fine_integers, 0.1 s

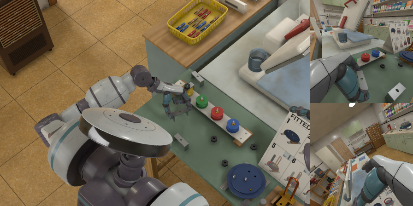R 618 -284 1386, 43 77 -47, 87 -50 -2, 119, tips 21 -14 152, 30 130 154, 6 130 155. L 578 258 873, -19 -50 -85, -93 37 0, 44, tips 21 -13 153, 21 -101 154, 9 -54 83. Camera -258 -520 2547, 39 44 -81, 68 -73 -6
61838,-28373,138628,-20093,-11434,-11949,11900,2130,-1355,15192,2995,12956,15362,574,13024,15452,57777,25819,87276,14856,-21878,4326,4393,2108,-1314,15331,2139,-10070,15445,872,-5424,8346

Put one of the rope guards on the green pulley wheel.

61843,-28401,138612,-20095,-11430,-11950,11900,2124,-1353,15192,2996,12954,15362,572,13022,15453,60031,25323,91083,15614,-21382,4662,2893,2220,-3251,15136,2344,-8179,15245,872,-5425,7946
